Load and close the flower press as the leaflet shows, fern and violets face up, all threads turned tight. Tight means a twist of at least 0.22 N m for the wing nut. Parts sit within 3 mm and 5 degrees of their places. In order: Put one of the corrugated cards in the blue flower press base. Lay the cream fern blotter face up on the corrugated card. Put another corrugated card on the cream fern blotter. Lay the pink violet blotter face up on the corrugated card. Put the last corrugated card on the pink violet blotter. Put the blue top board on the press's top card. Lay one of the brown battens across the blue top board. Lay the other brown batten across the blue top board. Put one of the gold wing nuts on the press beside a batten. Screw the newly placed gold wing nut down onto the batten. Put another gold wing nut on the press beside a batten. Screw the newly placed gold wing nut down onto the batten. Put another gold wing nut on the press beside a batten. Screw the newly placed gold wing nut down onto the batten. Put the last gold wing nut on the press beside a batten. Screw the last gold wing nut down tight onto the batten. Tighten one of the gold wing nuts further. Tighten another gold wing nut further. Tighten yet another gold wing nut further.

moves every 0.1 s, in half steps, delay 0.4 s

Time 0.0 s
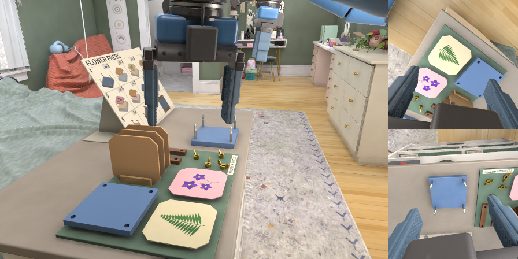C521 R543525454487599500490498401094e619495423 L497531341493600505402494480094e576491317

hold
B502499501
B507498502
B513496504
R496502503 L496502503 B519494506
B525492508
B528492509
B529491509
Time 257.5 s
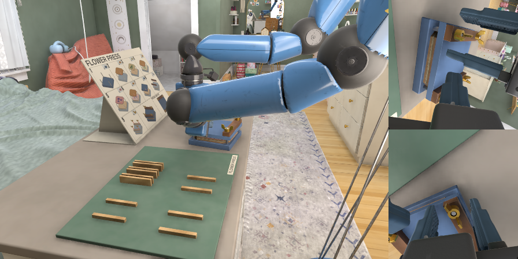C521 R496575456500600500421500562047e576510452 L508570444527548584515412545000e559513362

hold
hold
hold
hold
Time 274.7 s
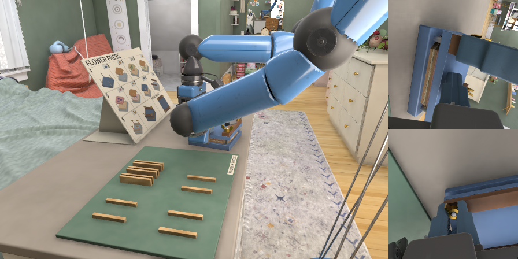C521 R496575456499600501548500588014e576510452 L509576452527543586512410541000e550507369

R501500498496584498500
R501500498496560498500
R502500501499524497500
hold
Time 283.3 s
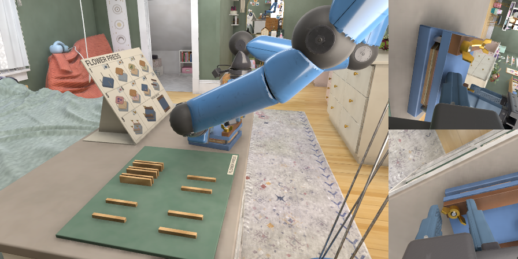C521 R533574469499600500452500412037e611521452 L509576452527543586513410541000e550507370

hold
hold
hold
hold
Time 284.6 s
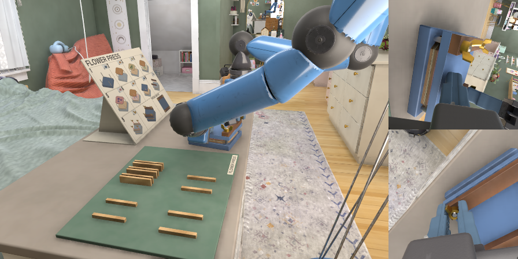C521 R533575469499600500416499446016e611521452 L509576453527543586513410541000e550507370

R496502507501530498500
R496502507501518498500
hold
hold
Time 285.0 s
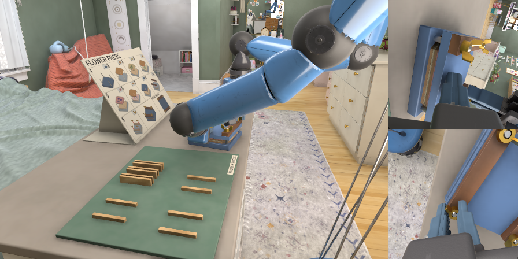C521 R533575468499600500401499483015e611521452 L509576453527543586513410541000e550507370

R497502505499534497500
R497502505499566497500
R499502506500576496500
R499502506500576496500
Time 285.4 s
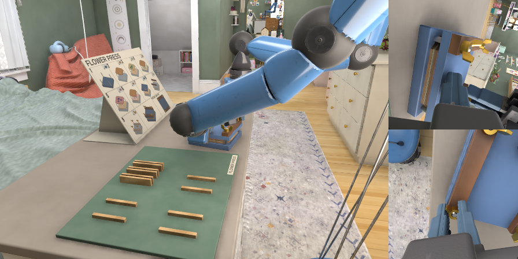C521 R533575468499600500400499493015e611521452 L509576453527543586513410541000e550507370

R499502506500576496500
R501502507499576497500
R502502505499568497500
R502502505499558497500
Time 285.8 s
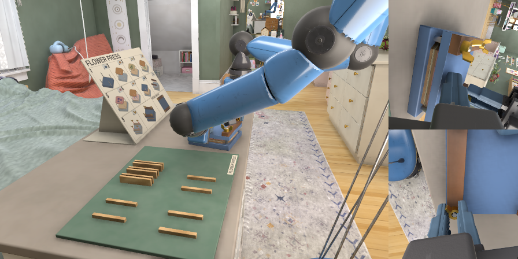C521 R533575468499600500407499536016e611521452 L509576453527543586513410541000e550507370

R502502505498548495500
R502502505498536495500
R503502504497522496500
hold
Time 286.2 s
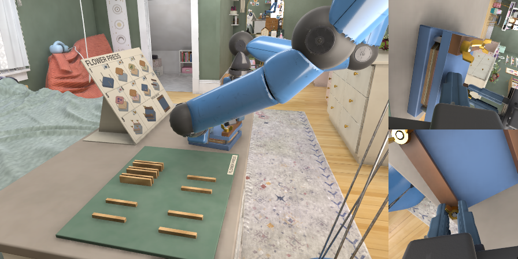C521 R532575469498600501436498577016e611521451 L509577453527543586513410541000e550507370

R504502505
hold
R504502505499510497500
R504502505499542497500
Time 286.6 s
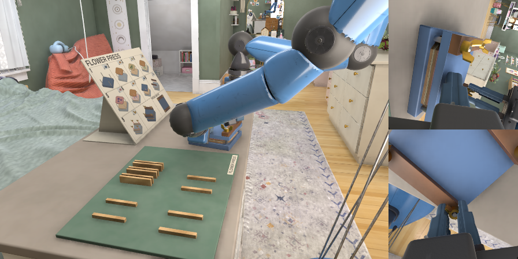C521 R532575469499600500453499588016e610521452 L509577453527543586513410541000e550507370

R504502505497570496500
R504502505497552496500
R505502503497522496500
hold
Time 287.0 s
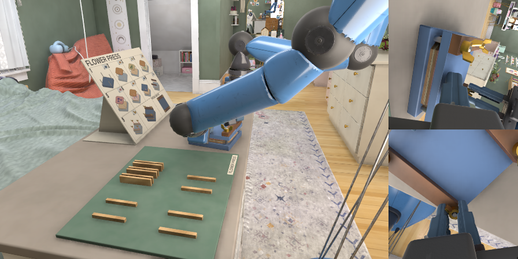C521 R532575469498600501464499593016e611521451 L509577453527543586513410541000e550507370

hold
R505502503497540496500
R505502503497570496500
R504502505497554496491
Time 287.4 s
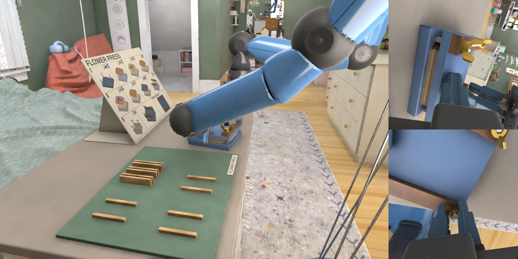C521 R532575469498600501485499599016e611521452 L509577453527543586513410541000e550507370

R504502505497524496490
R504502505500510496490
R504502505500506496490
R504502505499506497490
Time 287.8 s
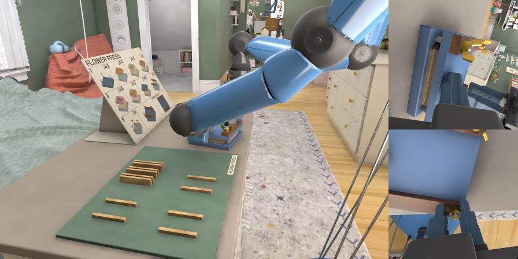C521 R532575469498600500515500599022e611521452 L509576453528543586513410541000e550507370

hold
hold
R496502503500500500500
hold
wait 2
